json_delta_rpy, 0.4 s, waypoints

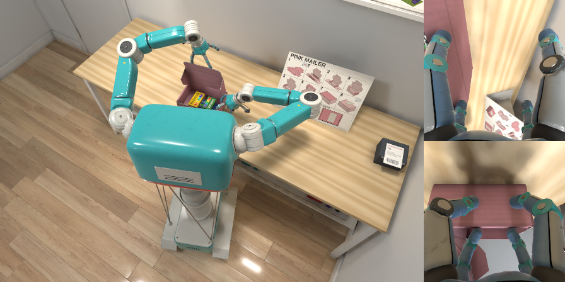R 376 -108 71, 14 59 -80, -56 71 43, 56, tips 0 -34 123, 34 0 123, 0 35 123, -34 0 123. L 515 5 291, 34 -13 -93, 81 54 22, 126, tips 0 73 123, 71 0 124, 0 -72 123, -72 0 123. Base. Camera -608 -283 1322, 52 13 -84, 17 -98 -5

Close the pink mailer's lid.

{"right": {"position": {"x": -0.5, "y": 0.9, "z": -8.1}, "rotation": {"roll": -1.2, "pitch": 0.7, "yaw": -0.2}, "thumb": {"thumb_x": 0.0, "thumb_y": -0.8, "thumb_z": 0.0}, "index": {"index_x": -0.3, "index_y": 0.0, "index_z": -0.2}, "middle": {"middle_x": 0.0, "middle_y": 0.2, "middle_z": 1.3}, "ring": {"ring_x": -0.2, "ring_y": 0.0, "ring_z": 1.3}}, "left": {"position": {"x": -70.4, "y": 15.8, "z": -39.5}, "rotation": {"roll": 4.2, "pitch": 5.9, "yaw": 1.0}, "thumb": {"thumb_x": 0.0, "thumb_y": 0.1, "thumb_z": -0.4}, "index": {"index_x": 1.0, "index_y": 0.0, "index_z": -0.2}, "middle": {"middle_x": 0.0, "middle_y": -0.3, "middle_z": 0.1}, "ring": {"ring_x": 0.1, "ring_y": 0.0, "ring_z": 0.1}}, "base": {"forward": 0.0, "left": -0.1, "turn_left": 0.0}}
